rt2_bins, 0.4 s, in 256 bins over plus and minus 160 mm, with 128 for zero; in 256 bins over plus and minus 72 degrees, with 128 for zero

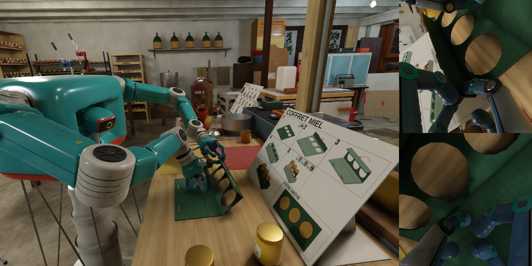R 501 -63 814, 47 9 -88, -86 -18 -48, 6, tips 0 0 123, 19 0 91, 0 19 91, -20 0 91. L 554 37 868, 55 -74 -39, -66 -11 -74, 0, tips 0 2 118, 19 0 91, 0 -9 119, -19 0 91. Base. Camera 540 -684 1219, -9 95 -31, 100 8 -3

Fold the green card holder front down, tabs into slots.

0 128 128 128 128 128 128 236 128 128 128 128 128 128 128 128 128 128 128 128 126 128 129 128 125 126 255 128 128 128 128 128 128 128 128 128 128 128 128 128 128 128
